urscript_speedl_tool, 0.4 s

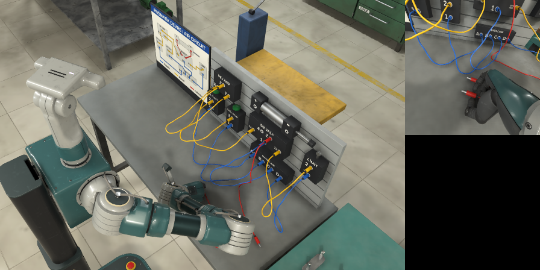R -43 1276 850, -14 90 41, 95 0 32, 10, tips 17 29 106, 17 65 108, 7 43 74, -10 41 66, -21 39 60. Base. Camera 1277, 0 74 67, 100 0 0

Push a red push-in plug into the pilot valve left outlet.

speedl(in_tool([-0.011, 0.001, 0.022, 0.00, 0.00, 0.00]), a=5)
rq_move(227)
set_thumb([0.000, 0.000, 0.000])
set_index([0.000, 0.000, 0.000])
set_middle([0.000, 0.000, 0.000])
set_ring([0.000, 0.000, 0.000])
set_little([0.000, 0.000, 0.000])
set_base([0.000, 0.000, 0.000])
